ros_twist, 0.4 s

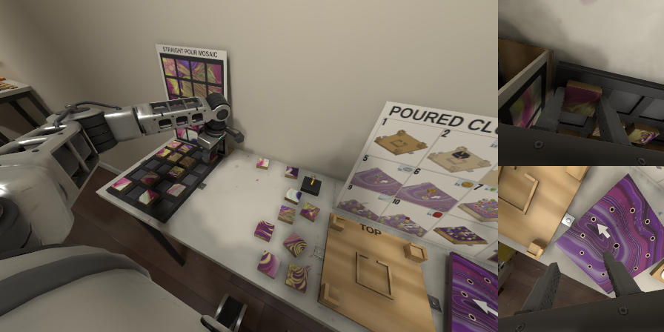R 297 -324 131, 0 0 -100, 69 -72 0, 58. L 484 366 32, 0 31 -95, -100 1 0, 41. Base. Head 25 44. Camera 115 35 434, 65 30 -69, 42 -91 0

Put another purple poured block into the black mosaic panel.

right_twist: {linear: {x: 0.000, y: 0.000, z: 0.000}, angular: {x: 0.00, y: 0.00, z: 0.00}}
right_gripper: {position: 0.058}
left_twist: {linear: {x: 0.000, y: 0.000, z: -0.009}, angular: {x: -0.03, y: -0.01, z: 0.00}}
left_gripper: {position: 0.001}
cmd_vel: {linear: {x: 0.000, y: 0.000}, angular: {z: 0.000}}
head: {pan: 0.00, tilt: 0.00}
